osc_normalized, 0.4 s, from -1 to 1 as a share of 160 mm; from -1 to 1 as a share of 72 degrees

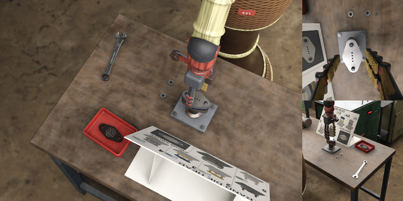R 547 -141 139, 0 0 -100, -93 37 0, 63. Camera 1139 -167 1356, -41 -8 -91, -15 99 -2

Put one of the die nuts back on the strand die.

[-0.385, -0.352, 0.071, -0.002, -0.002, -0.119, 0.05]
